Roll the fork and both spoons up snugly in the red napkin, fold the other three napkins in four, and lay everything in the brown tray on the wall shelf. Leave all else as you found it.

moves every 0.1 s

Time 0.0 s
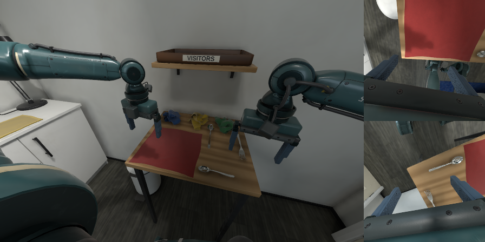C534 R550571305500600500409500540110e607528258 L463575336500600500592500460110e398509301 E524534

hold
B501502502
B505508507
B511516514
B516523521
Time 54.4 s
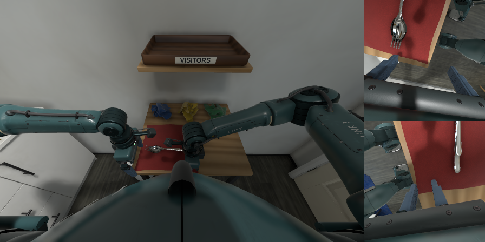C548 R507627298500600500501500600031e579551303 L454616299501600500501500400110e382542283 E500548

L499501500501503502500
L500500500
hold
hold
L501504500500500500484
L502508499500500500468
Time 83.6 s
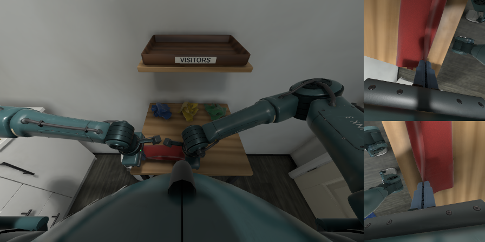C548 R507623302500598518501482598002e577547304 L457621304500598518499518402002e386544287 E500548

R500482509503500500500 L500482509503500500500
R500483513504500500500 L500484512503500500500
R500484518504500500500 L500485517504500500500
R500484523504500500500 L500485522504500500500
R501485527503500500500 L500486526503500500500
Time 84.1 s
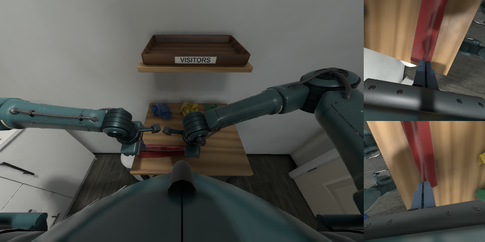C548 R507614311500597524501476597002e579541305 L457612313500597525499525403002e385539286 E500548

R501489528503500500500e501488500 L500490528503501500500
R500492529503500500500 L500493529503500500500
R500498528 L500498528
R500503528500500500500 L500503527500500500500
R500508527499500500500 L500509527499500500500
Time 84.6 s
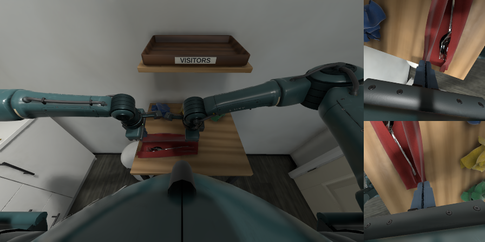C548 R508612326500596526501474596002e579538304 L458611327500596526499526404002e388538289 E500548

R500510526499500500500 L501511527499500500500
R501511525499500500500 L500512526499500500500e512502510
R501513523498500500500 L500513524498500500500
R500514521496500500500 L500515521497500500500
R499515519495500500500 L500516518495500500500
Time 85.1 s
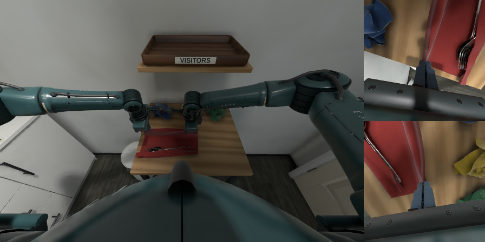C548 R508619338500598521501479598002e576542305 L458619339500598522499522402002e394541294 E500548

R500516517493500500500 L500516517493500499500
R501517515491500500500 L500517516491500499500
R500517513491500500500 L500517514492500500500
R500515510492500500500 L500516511493500500500
R500513507494500500500 L500514508494500500500
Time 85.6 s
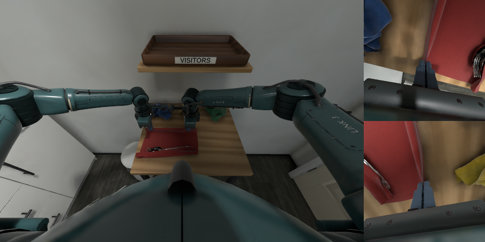C548 R508627345500600507501493600002e570549306 L458627347500600507499507400002e401546298 E500548

R500512506496500500500 L500513506495500500500
R500511505497500500500 L500511504496500500500
R500509504497500500500 L500510503497500500500
R500508502497500500500 L499508503498500501500
R501506502498500500500 L500507503498500501500
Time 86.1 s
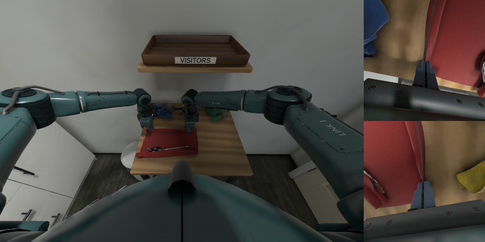C548 R508632347500600501501499600002e566553306 L458632349500600501499501400002e406550300 E500548

R501504501 L500504501
hold
hold
hold
hold
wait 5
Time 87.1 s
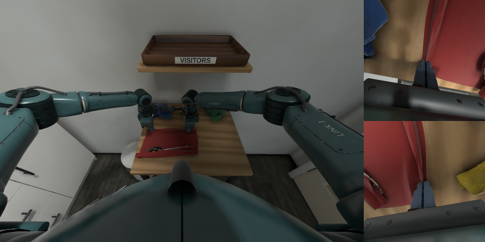C548 R508633347500600500501500600002e565554306 L458633349500600500499500400002e407550301 E500548

hold
hold
R500500500499500500510 L500500500500500500510
R500500500499500500508 L500500500500500500508
R499500500500500500500
hold
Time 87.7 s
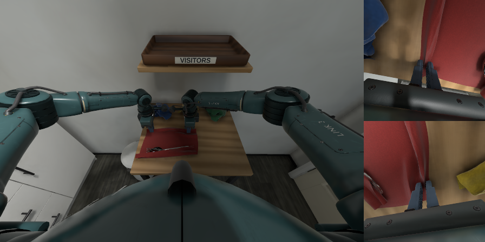C548 R508633347500600500501500600009e565554306 L458633349500600500499500400010e407550301 E500548

R500499500500500500510 L500500500500500500510
hold
L500499500
hold
hold
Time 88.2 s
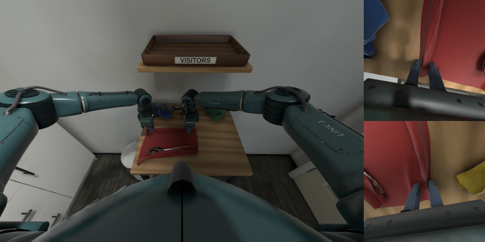C548 R508633347500600500501500600019e565553306 L458633349500600500499500400020e407550301 E500548

hold
hold
hold
hold
R500492499500500500504 L500493498500500500504
R501485497500500500508 L499485497500500500508
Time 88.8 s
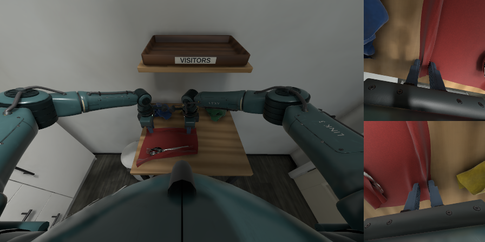C548 R508632347500600500501500600023e566553306 L458632348500600500499500400024e406550300 E500548

R501482496 L499481495e494487499
R502484494500500500504 L499483493500500500504
R501489491 L498487488
R501494488500500500504 L496491482499500500504
R502497483 L494493474
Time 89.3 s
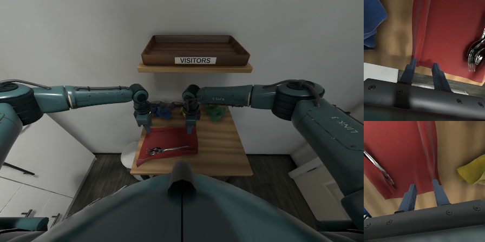C548 R509625343500600500501500600035e570549306 L457624343500600500499500400036e401545298 E500548

R503498480500500500504 L493494469500500500504
R503498477 L493495465
R502499476500500500504 L493496463500500500504e481494486
R502499477 L494498465
R502500479 L495499469
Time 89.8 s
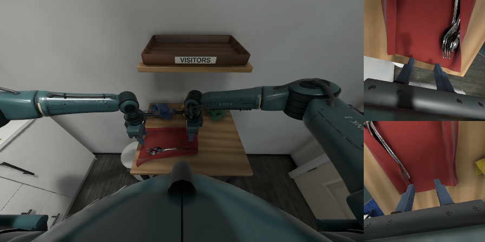C548 R510624331500600500501500600043e576547305 L453622326500600501499501400044e390542291 E500548

R503500481 L496500473
R502502482 L497501476
R502504483e504498499 L498502478499500500500
R501506484 L498504480
R501506487 L498505484
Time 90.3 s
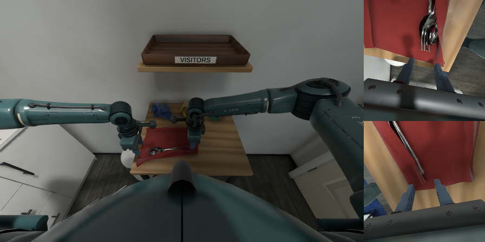C548 R511625322500600501501499600043e579547304 L451622313500600500499500400044e385542286 E500548

R501507490 L499505489
R501508494 L500506494
R500509497 L500508497
R500510499 L500510499
R500510499 L500510500
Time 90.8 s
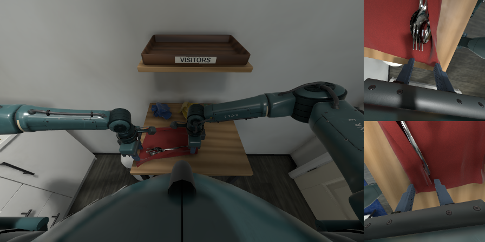C548 R511629319500600500501500600043e580549304 L451626310500600500499500400044e384544285 E500548

R500509499 L500509500
R500507500 L500507499
L500504500
hold
L500500500
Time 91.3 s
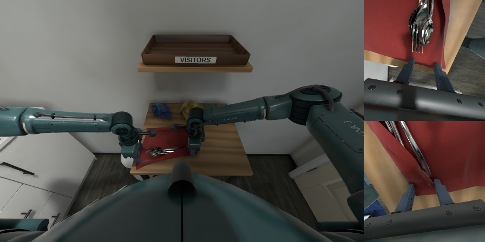C548 R511632319500600500501500600043e579551303 L451629310500600500499500400044e385546286 E500548

hold
hold
hold
hold
hold
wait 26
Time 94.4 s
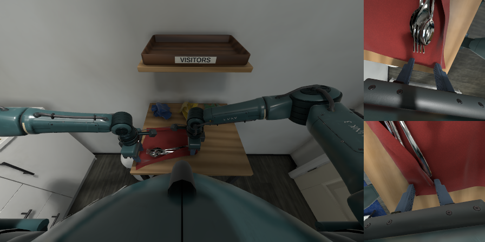C548 R511632319500600500501500600043e579551303 L451629310500600500499500400044e385546286 E500548

hold
hold
hold
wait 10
R499497500500498500497 L500497498500497500500
R499494501500495500495 L501494495500493500496e500495500
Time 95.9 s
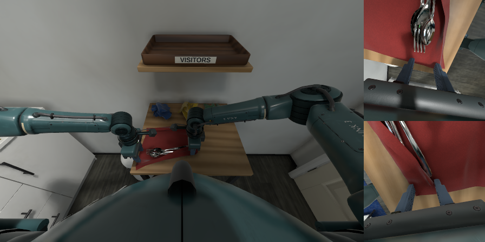C548 R511632319500600500499500600043e579550303 L451628309500600500502500400044e385546285 E500548

R499492502500493500495 L501493493500491500500
R500493502500492500500 L502495492500490500496
R499496502500491500500 L502497491500489500500
R499499501500490500494 L502499489499488500500
R499500502500489500500 L502502488499487500500
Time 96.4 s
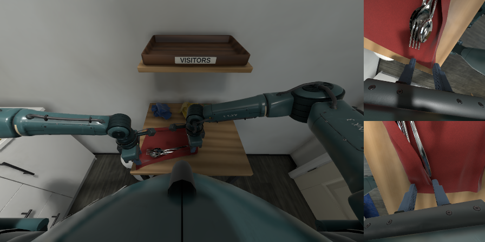C548 R511630320500600500483500599032e579549304 L452627304500600500522500402038e384545284 E500548

R499500502500489500495 L502503489500487500496
R499500502500490500500 L502503491500489500500
R499501501500493500500 L502503493500492500500
R499502500500495500500 L501506496500494500500
R500503500500497500500 L500508498
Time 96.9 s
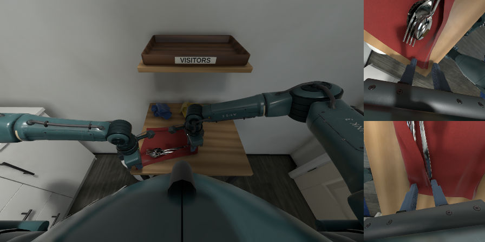C548 R510630320500600500469500595030e578549304 L453629301500600500537500407034e383547284 E500548

R500505500500498500500 L500510499500498500500
R500506500 L500511499499498500500
R500506500500499500500 L500511500
R500505500500499500500 L500508500
L500505500
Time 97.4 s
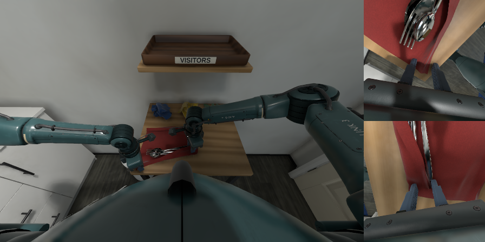C548 R510633320500600500467500595030e578550304 L453634300500600499539499408034e384550284 E500548

hold
hold
hold
hold
R502500501
R504501501500500500496 L500501500500499500496
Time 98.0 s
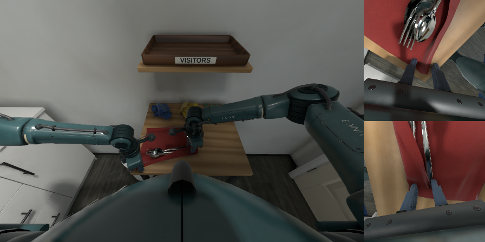C548 R510633321500600500467500595030e578550304 L453634300500600499539499408034e384550284 E500548

hold
L500501500
L500501500500500500497
hold
hold
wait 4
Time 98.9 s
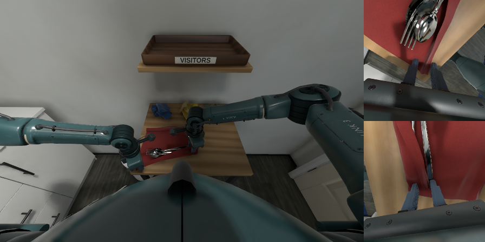C548 R511633321500600500467500595026e578550304 L453634301500600500540500408027e384550284 E500548

hold
hold
hold
hold
hold
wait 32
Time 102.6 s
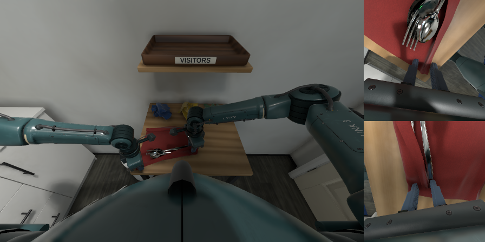C548 R511633321500600500467500595026e578550304 L453634301500600500540500408027e384550284 E500548

hold
hold
hold
R501500500500500500496 L500501500500500500497
hold
R500500500
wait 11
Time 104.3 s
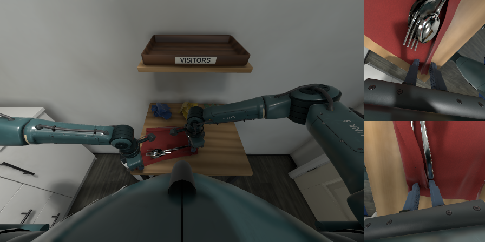C548 R511633321500600500467500595022e578550304 L453634301500600500540500408024e384550284 E500548

hold
hold
hold
hold
hold
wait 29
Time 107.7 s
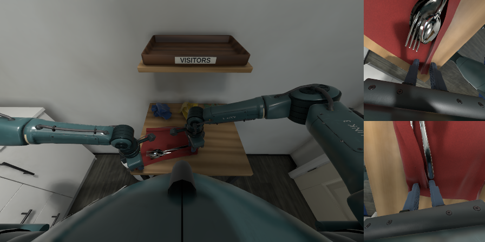C548 R511633321500600500467500595022e578550304 L453634301500600500540500408024e384550284 E500548

hold
hold
R500500500500500500496 L500501500500500500496
hold
L499501500
L499501500499500500497
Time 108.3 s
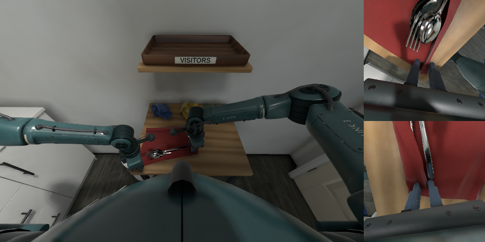C548 R511633321500600500467500595018e578550304 L452634301500600500540500408018e384550284 E500548

hold
L500501501500500500500
hold
L500501500
hold
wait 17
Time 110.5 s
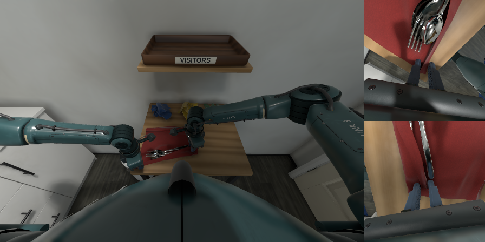C548 R511633321500600500467500595018e578550304 L452634301500600500540500408018e384550284 E500548

hold
hold
hold
hold
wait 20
R500500500500500500496 L500501500500500500497
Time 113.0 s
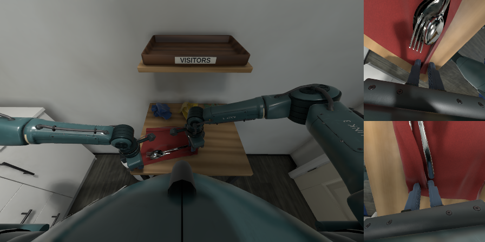C548 R511633321500600500467500595018e578550304 L452634301500600500540500408017e384550284 E500548

hold
R500500500500500500497 L500501500500500500497
R500500500500500500493
R500500501500500500497 L500501500500500500497
L499501501
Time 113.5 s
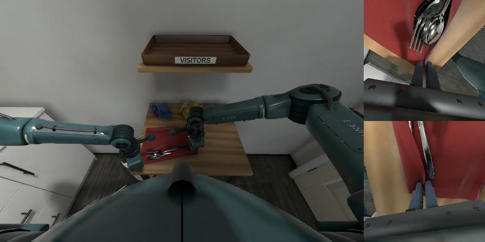C548 R511633321500600500467500595008e578550304 L452634301500600500540500408008e384550284 E500548

R500500500
hold
R500500500500500500497 L500501501500500500497
hold
L500500501500500499505
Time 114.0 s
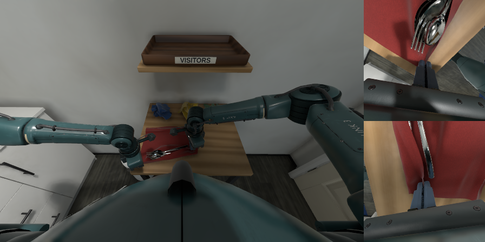C548 R511633321500600500467500595002e578550304 L452634301500600500539500408002e384550284 E500548

R500500500500500500505
L499501500500500500500
L500501500
R500500500500500500497 L500500500500500500497
hold
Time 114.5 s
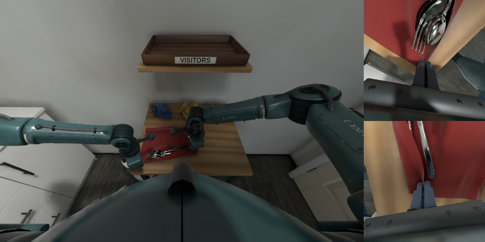C548 R511633321500600500467500595002e578550304 L452634301500600500540500408002e384550284 E500548

hold
hold
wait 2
R500499500500501500506 L500497501500502500506
R499497500 L500494502500503500500
R499495499500502500500 L500491503500504500500
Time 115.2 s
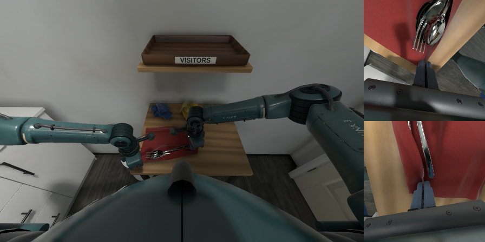C548 R511632321500600500468500595002e579550304 L452633302500600500537500407002e384550284 E500548

R499495499500503500500 L500490503500505500500
R499495499500504500500 L501490503500505500500
R499495499500504500500 L501490504500506500500
R498494499500505500500 L501490505500507500500e502492503
R498494498500505500500 L501489506500507500500e503490504
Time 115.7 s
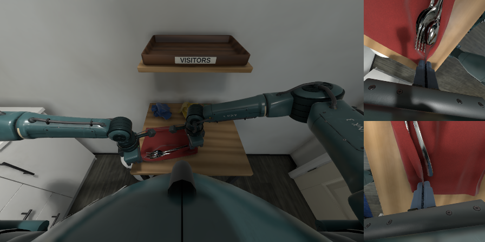C548 R511629320500600500475500597002e579549304 L452628304500600500528500404002e384546284 E500548

R498494497500506500500 L501489508500507500500
R499494497500507500500 L500489510500508500500
R499495499500507500500 L500491511500508500500
R499496499499507500500 L501494511500508500500
R500497500498507500500 L501497512499508500500
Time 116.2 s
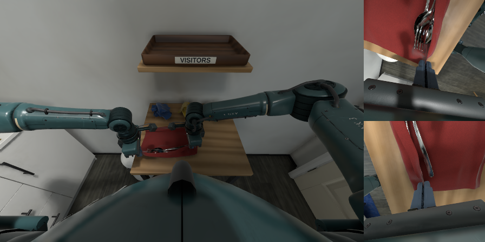C548 R510627319500600500487500599002e579548304 L453623309500600500514500401002e385543286 E500548

R500497501497507500500 L501500513497508500500
R500498502496507500500 L501501513496507500500
R500498503496507499500 L501501512497507499500
R500499503497506499500 L501500511498506499500
R500499503498505500500 L501500508498505500500
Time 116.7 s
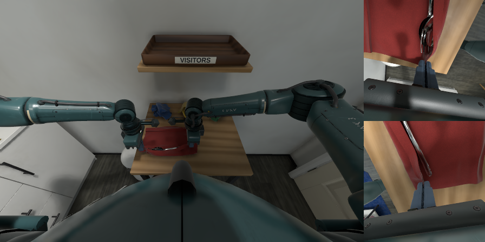C548 R510625320500600494499506600002e578548304 L453623315500600494501494400002e388543289 E500548

R500500501 L501500505
hold
hold
hold
R502500501499500500500 L499500501499500500500
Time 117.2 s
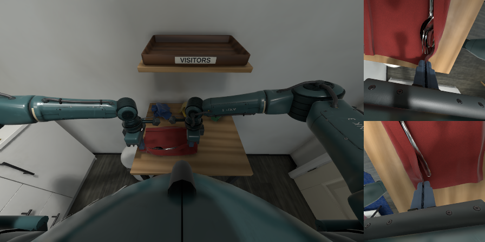C548 R510625320500600493501507600002e578548304 L454623316500600493499493400002e389543290 E500548

R503500501498500500500 L497500502498500500500
R503500501497500500500 L497501504497500500500
R503500501497500500500 L497501504497500500500
R503500502497500500500 L497500504496500500500
R503500502496500500500 L497500504496500500500
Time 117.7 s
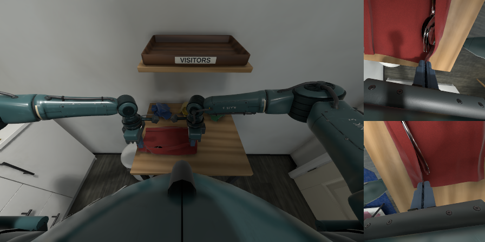C548 R512625321500599488501512599002e579549304 L452623318500599487499487401002e390543290 E500548

R502501502495500500500 L498501506496500500500
R502501503494500500500 L498502506495500500500
R502501504494500500500 L498503507494500500500
R501502505493500500500 L499503507493500500500
R501502505493500499500 L500503508493500500500
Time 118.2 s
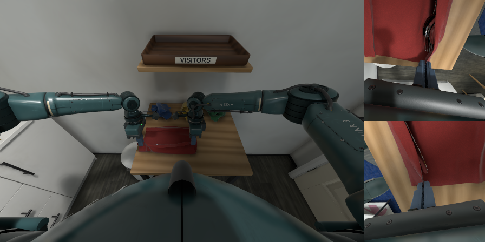C548 R512626323500597476501524597002e577550304 L451624322499597476499476403002e393545293 E500548

R501502505493500499500 L499503507493500500500
R501502504495500500500 L499502505495500500500
R500502503496500501500 L500501504496500500500
R500501502498500500500
hold
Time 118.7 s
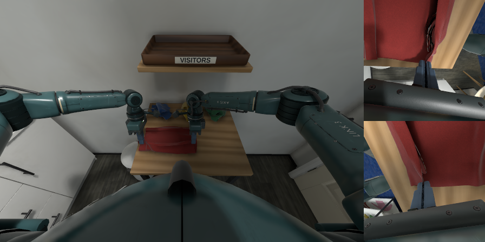C548 R513627325500595469501531595002e574552305 L451625324499595469499469405002e397546295 E500548

hold
hold
R501502502497500500500 L499503503497500500500
R502503504493500500500 L499505506493500500500
R501505506491500500500 L499506508491500500500e515504509
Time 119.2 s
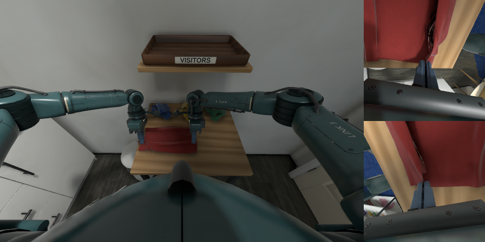C548 R513627326500593463501537593002e572554305 L451626325500593463499463407002e399548297 E500548

R501505505492500500500 L499506507492500500500
R501505504493500500500 L499505505493501500500
R501505503493500500500 L500506503493501500500
R501506502493500500500 L500507503493500500500
R500506502494500500500 L500507502494500500500
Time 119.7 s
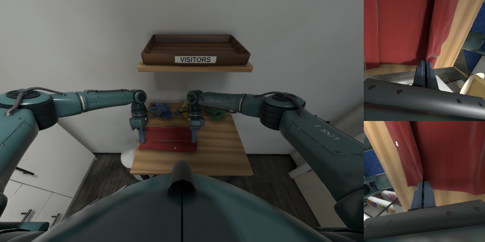C548 R514630328499587451501549587002e565558305 L451629327499587451499451413002e406551300 E500548

R500505501495500499500 L500505501495500500500
R500504500496500499500 L500504501497500500500
L500503501498500500500
L500501500
hold
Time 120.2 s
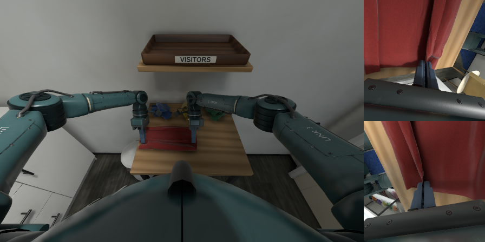C548 R513631328500585447501553585002e561560305 L451630328499585447498447415002e410553301 E500548

hold
hold
hold
R501500501500500500510 L500500501500500500510
R501500502500500500509 L500500502500500500509
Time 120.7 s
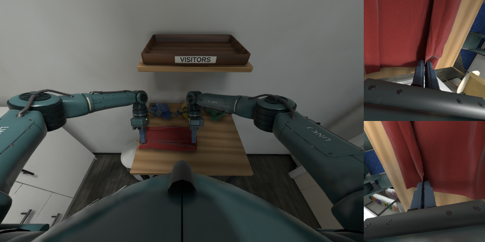C548 R514631329500585447501553585007e561560305 L451630328499585447499447415009e410553301 E500548

R500500502 L500500502
R500501502500500500505 L500500502500500500504
R500500503 L500500502
R500499504500500500510 L500499504500500500509
R499497506503500500500 L501495506503500500500
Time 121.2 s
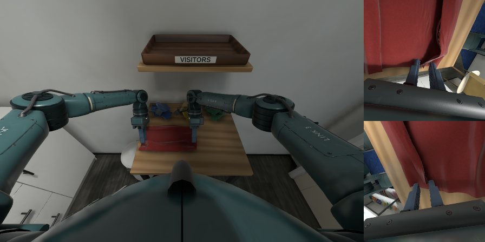C548 R514630330500585447501553585020e560559305 L451630329499585447499447415021e411554302 E500548

R499493509508500500505 L501491509507500500505
R498489512512500500500 L502488511512500500500
R498489513514500500500 L502489513514500500500
R497494516514500501500 L503494516514500500500
R497498518513500501503e505488501 L503499519513499500503e497491500
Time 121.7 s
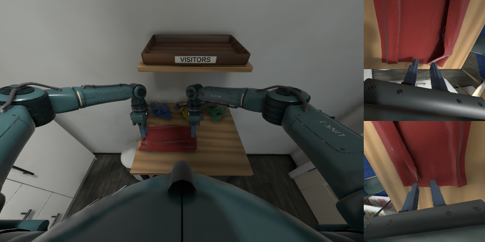C548 R513626337499595467501533595028e565554306 L452625336499594467498467406029e406548301 E500548

R497501520513500500500 L504502521513500500500
R497502521513500500500 L503503523513500500500
R497503521513500500500 L504504523513500500500
R497503520513500500503 L504504523513500500503
R497503516511500500500 L504505518511500500500
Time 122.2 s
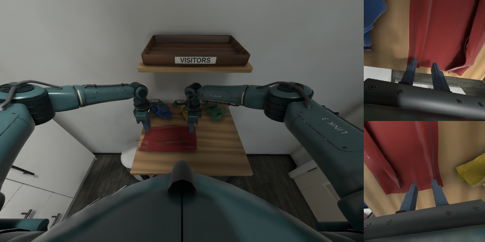C548 R511628347500599490501510599031e565551307 L454628348500599490498490401032e406547301 E500548

R498504511509500500500 L503506513509500500500
R498507507507500500500 L503507509508500500500
R499508504506500500500 L502508505506500500500
R499505501 L501506502
R500502500
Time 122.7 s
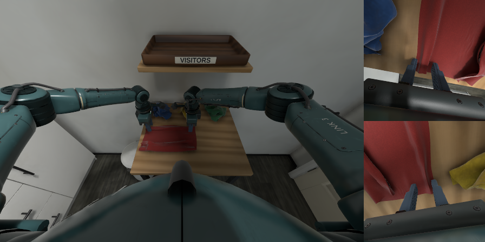C548 R510631350500600500502500600031e566551306 L456631351500600500498500400032e406548301 E500548

hold
hold
R500502502 L500502501500500500497
R500504503 L500505503
R500506504 L500507504
R500507504 L500507505500500500496
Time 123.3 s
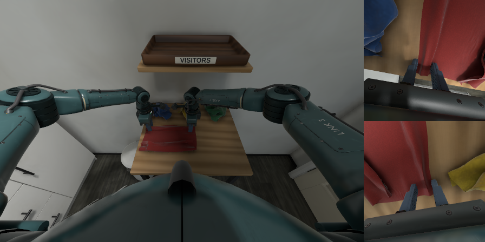C548 R511633351500600500502500600031e565552306 L456633353500600500498500400026e407549301 E500548

R500505504 L500506504
R500504503 L500504503
R500502501500500500497 L500502501
R500502500
R500502500500500500496 L500502500500500500496
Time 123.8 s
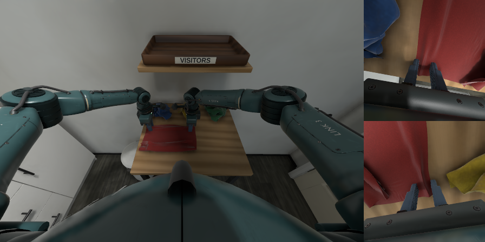C548 R510634353500600500502500600025e563553307 L456634354500600500498500400022e409551302 E500548

hold
hold
R500502499 L499502499
R500502499500500500495 L499502499500500500496
hold
